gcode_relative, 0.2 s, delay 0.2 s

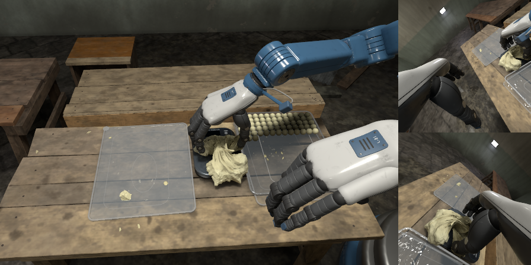R 741 -310 82, 1 0 -100, 100 6 1, 94, tips 21 5 176, 30 121 178, 6 120 178, -17 121 173, -39 123 155. L 602 -19 237, 0 0 -100, -100 0 0, 136, tips 21 16 175, 30 -149 177, 6 -149 178, -18 -150 173, -40 -147 146. Camera 842 261 694, -5 -71 -70, -100 6 1

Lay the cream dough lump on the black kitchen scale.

T1 G91 G1 X0.3 Y0.2 Z24.5 A0.0 B0.0 C0.0 S86.9
T1 M100 (thumb) 0.9 1.4 0.2
T2 G91 G1 X0.0 Y0.1 Z0.0
